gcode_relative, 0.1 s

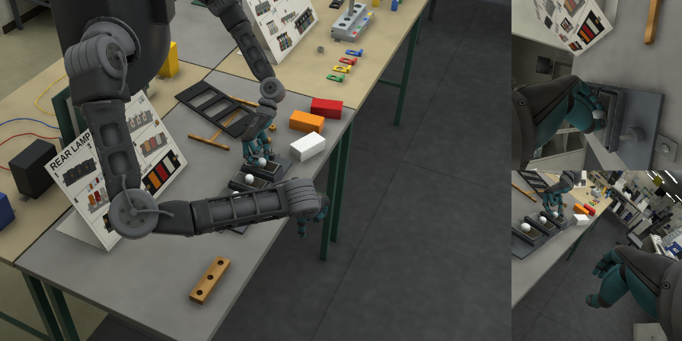R 503 -211 187, 0 0 -100, 26 97 0, 44, tips 15 17 124, 24 75 125, 6 77 125, -10 40 66. L 307 157 55, 38 -41 -83, 75 66 3, 19, tips 15 -27 124, 23 -58 125, 6 -63 125, -10 -43 56. Base. Camera 587 -1223 1280, -15 73 -67, 98 20 0

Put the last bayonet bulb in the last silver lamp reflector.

T1 G91 G1 X0.0 Y0.0 Z0.0 A0.0 B0.0 C0.0 S44.4
T2 G91 G1 X0.1 Y0.2 Z0.4 A-0.1 B0.0 C-2.9 S3.8
